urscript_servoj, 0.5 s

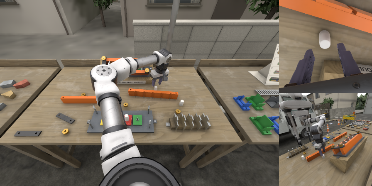R joints -27 100 97 81 87 83 102, 846 -121 71, 14 7 -99, -41 91 1, 42. Torso joints 599. Base. Head 0 45. Camera 251 0 573, 71 0 -71, 0 -100 0
servoj([-0.4703, 1.7540, 1.7017, 1.4173, 1.5226, 1.4452, 1.7752])
rq_move(158)
set_torso([0.599])
set_base([0.000, 0.000, 0.0000])
set_head([0.0004, 0.7862])

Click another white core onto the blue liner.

servoj([-0.4394, 1.7332, 1.6545, 1.2814, 1.3887, 1.5438, 1.8799])
set_base([0.000, 0.000, 0.0001])
